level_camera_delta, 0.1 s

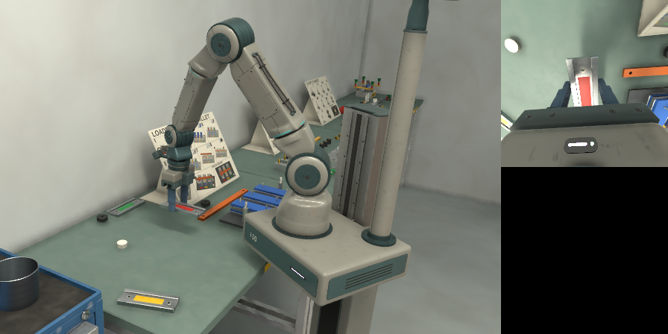R -188 595 1309, 0 100 0, 46 0 89, 52. Base. Camera 691, 2 33 94, 100 -7 0

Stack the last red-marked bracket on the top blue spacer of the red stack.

R550491528500500499490 B500500500
